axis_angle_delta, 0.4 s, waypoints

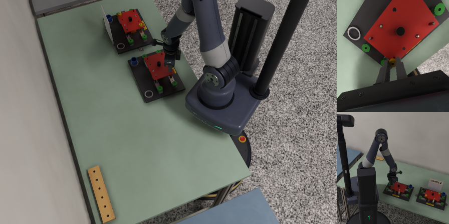R 27 -262 934, 1 -1 -100, -89 -46 0, 16. Base. Camera 800 259 2134, -41 -28 -87, -56 83 -1

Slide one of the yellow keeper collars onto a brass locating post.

position: -0.5 0.1 -0.4; rotation: 0.16 0.97 -0.19 0.4; gripper: 1.2
base: 0.0 0.0 0.0
